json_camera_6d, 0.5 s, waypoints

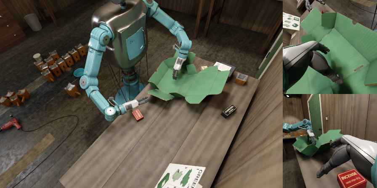R -17 39 1133, 41 -25 88, 87 -16 -46, 96, tips 16 -12 123, 21 105 124, 4 106 126. L 276 -170 1306, 17 44 88, 45 -83 32, 96, tips 15 13 123, 21 -106 124, 4 -107 125. Base. Camera 1804, -9 -61 -79
{"right": {"position": [-0.017, 0.039, 1.133], "rotation": [-0.255, -0.954, -0.156, 0.875, -0.159, -0.458], "gripper": 0.096, "thumb": [0.016, -0.012, 0.123], "index": [0.021, 0.105, 0.124], "middle": [0.004, 0.106, 0.126]}, "left": {"position": [0.276, -0.170, 1.306], "rotation": [-0.878, -0.337, 0.339, 0.445, -0.835, 0.324], "gripper": 0.096, "thumb": [0.015, 0.013, 0.123], "index": [0.021, -0.106, 0.124], "middle": [0.004, -0.107, 0.125]}, "base": [0.000, 0.000, 0.000]}

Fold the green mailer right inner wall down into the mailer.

{"right": {"position": [-0.005, 0.045, 1.165], "rotation": [-0.253, -0.955, -0.154, 0.876, -0.158, -0.456], "gripper": 0.096, "thumb": [0.016, -0.013, 0.123], "index": [0.021, 0.105, 0.124], "middle": [0.004, 0.106, 0.126]}, "left": {"position": [0.271, -0.203, 1.345], "rotation": [-0.958, -0.205, 0.202, 0.248, -0.943, 0.220], "gripper": 0.096, "thumb": [0.015, 0.012, 0.123], "index": [0.022, -0.106, 0.124], "middle": [0.004, -0.106, 0.125]}, "base": [0.000, 0.000, 0.000]}
